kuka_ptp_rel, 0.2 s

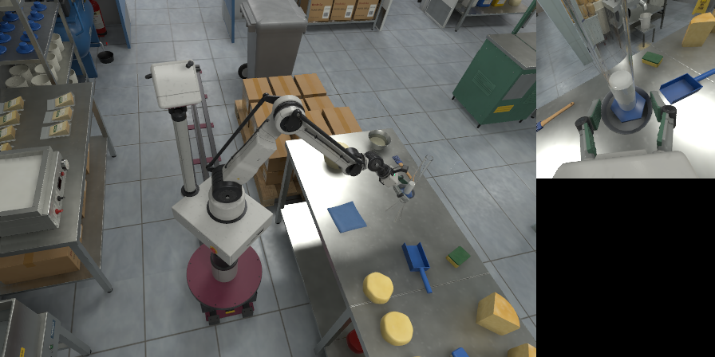R joints 43 30 131 -27 40 -146, 580 -622 1094, 36 -74 -57, -90 -43 0, 86. Torso joints 348. Base. Camera -623 -642 2308, 53 35 -78, 63 -77 8

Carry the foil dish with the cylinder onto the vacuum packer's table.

PTP_REL {A1 1.61, A2 -3.87, A3 2.33, A4 0.84, A5 0.10, A6 -1.07}
GRIP(73.6)
